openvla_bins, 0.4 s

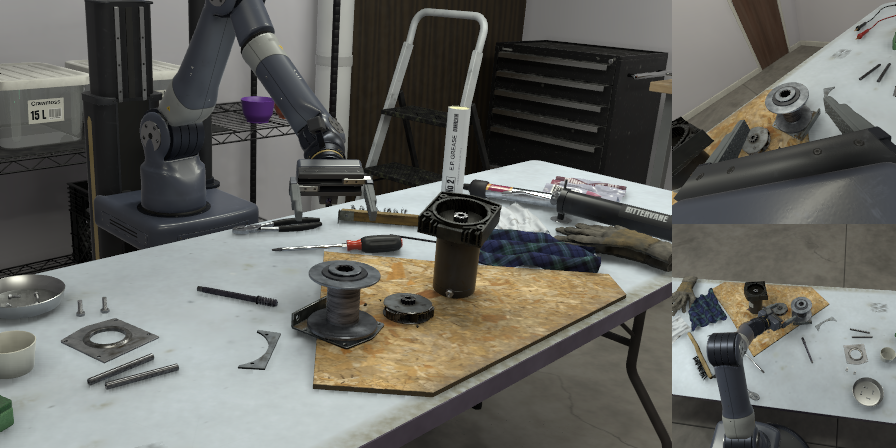R 0 -19 1228, 12 63 -77, -99 0 -15, 110. Camera 1266, 4 -95 -31

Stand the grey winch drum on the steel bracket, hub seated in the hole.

done
